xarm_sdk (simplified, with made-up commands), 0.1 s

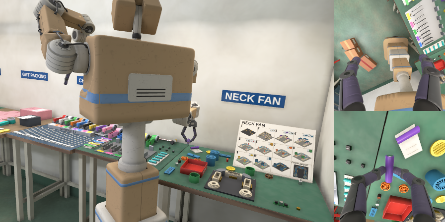R 262 -559 91, 0 0 -100, -69 -72 0, 12, tips 0 -15 145, 0 14 145. L 393 116 458, 0 0 -100, 0 -100 0, 126, tips 0 75 146, 0 -74 147. Base. Camera -841 447 558, 79 -58 -18, -58 -81 7
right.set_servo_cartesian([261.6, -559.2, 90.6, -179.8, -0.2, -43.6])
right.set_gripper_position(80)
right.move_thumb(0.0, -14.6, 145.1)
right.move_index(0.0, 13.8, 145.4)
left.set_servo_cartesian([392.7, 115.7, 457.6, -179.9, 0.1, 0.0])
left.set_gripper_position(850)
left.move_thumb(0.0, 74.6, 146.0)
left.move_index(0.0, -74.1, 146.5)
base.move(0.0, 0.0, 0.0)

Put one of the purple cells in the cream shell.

right.set_servo_cartesian([263.2, -560.0, 90.1, -179.8, -0.2, -43.7])
right.set_gripper_position(1)
right.move_thumb(0.0, 0.2, 138.5)
right.move_index(0.0, -7.2, 135.8)
left.set_servo_cartesian([394.9, 115.0, 457.0, -179.9, 0.1, 0.0])
base.move(-4.9, 3.2, -0.6)
